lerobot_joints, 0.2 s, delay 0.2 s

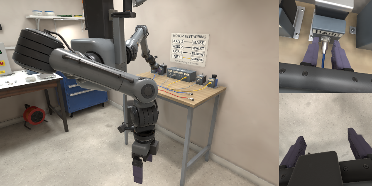R joints -39 117 24 116 -64 11 133, 402 -418 41, 0 0 -100, 0 -100 0, 94. L joints 6 119 -100 82 24 -3 -22, 82 928 55, 32 63 -71, 90 -45 1, 30. Torso joints 386. Base. Camera 560 -856 497, -34 87 -36, 93 37 0
{"right_j1.pos": -39.1, "right_j2.pos": 117.5, "right_j3.pos": 23.8, "right_j4.pos": 115.6, "right_j5.pos": -64.4, "right_j6.pos": 11.1, "right_j7.pos": 132.9, "right_grip.pos": 100, "left_j1.pos": 6.0, "left_j2.pos": 119.4, "left_j3.pos": -100.5, "left_j4.pos": 81.7, "left_j5.pos": 24.3, "left_j6.pos": -2.9, "left_j7.pos": -22.5, "left_grip.pos": 32, "t1.pos": 385.5, "forward.pos": 0.0, "left.pos": 0.0, "turn_left.pos": 0.0}

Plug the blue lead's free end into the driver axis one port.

{"right_j1.pos": -39.1, "right_j2.pos": 117.5, "right_j3.pos": 23.8, "right_j4.pos": 115.6, "right_j5.pos": -64.4, "right_j6.pos": 11.1, "right_j7.pos": 132.9, "right_grip.pos": 100, "left_j1.pos": 3.2, "left_j2.pos": 125.6, "left_j3.pos": -102.8, "left_j4.pos": 89.6, "left_j5.pos": 35.3, "left_j6.pos": -1.3, "left_j7.pos": -30.6, "left_grip.pos": 32, "t1.pos": 385.6, "forward.pos": 0.0, "left.pos": 0.0, "turn_left.pos": 0.0}
